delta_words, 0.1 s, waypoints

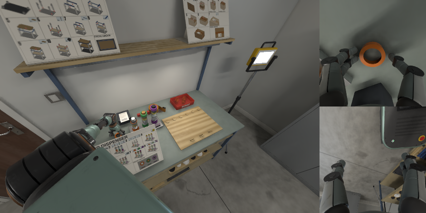R 241 1058 -225, 11 99 9, -79 4 61, 126, tips 0 -75 146, 12 74 147, -12 74 147. L -366 827 507, 0 100 0, -99 0 12, 72, tips 0 46 146, 12 -43 147, -12 -42 147. Base. Head 35 43. Camera 1699, 0 69 73, 100 0 0

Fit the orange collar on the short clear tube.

R right 0 tipaway 0i500500500 L down 4 tipaway 0 close 15t500495500i500512500m500512500 B499500500 E499500
